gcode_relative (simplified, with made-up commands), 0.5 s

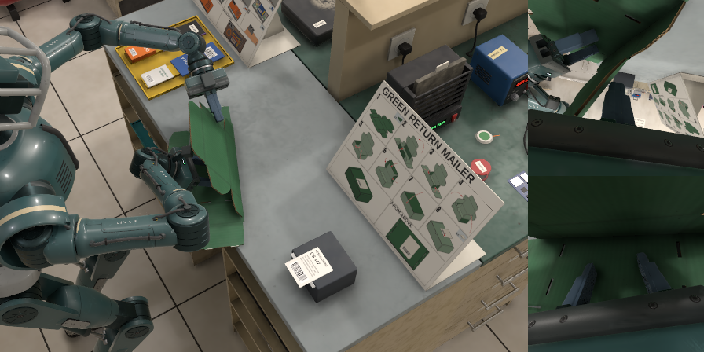R 482 -30 878, 81 -2 -58, -3 -100 0, 60. L 541 69 971, 1 -86 -51, 100 1 1, 0. Base. Camera 247 -1022 2278, 21 54 -82, 93 -38 -1

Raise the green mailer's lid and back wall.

T2 G91 G1 X-43.1 Y5.9 Z-22.8 A1.5 B0.2 C1.2 S0.0
